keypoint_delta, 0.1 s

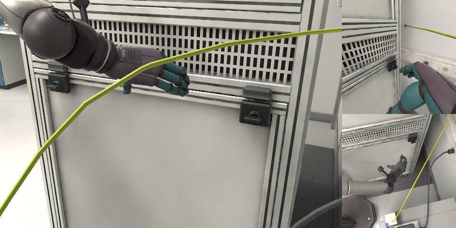R -33 209 667, 21 75 63, 98 -21 -7, 96, tips 15 -12 123, 21 106 124, 4 106 125, -13 107 122, -28 104 102. Camera 1529, 0 38 93, 100 0 0

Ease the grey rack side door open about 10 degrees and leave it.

R532536495515469538512471513t500500500i500500500r500500500
